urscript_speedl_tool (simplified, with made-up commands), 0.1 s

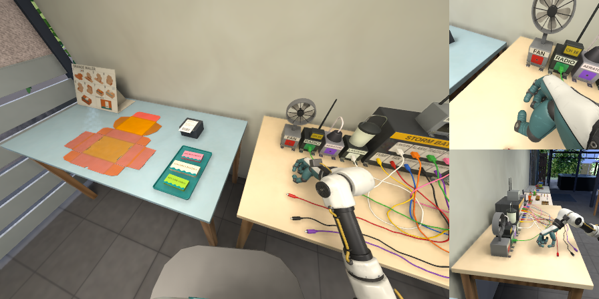R 280 532 346, -45 88 13, 28 0 96, 9, tips 18 30 107, 18 64 108, 7 44 74, -10 40 66, -21 39 60. Base. Camera 583, 0 74 68, 100 1 0

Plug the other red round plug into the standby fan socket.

speedl(in_tool([0.028, -0.033, 0.032, 0.07, -0.04, -0.25]), a=5)
rq_move(231)
set_thumb([0.000, 0.000, 0.000])
set_index([0.000, 0.000, 0.000])
set_middle([0.000, 0.000, 0.000])
set_ring([0.000, 0.000, 0.000])
set_little([0.000, 0.000, 0.000])
set_base([0.000, 0.000, 0.00])
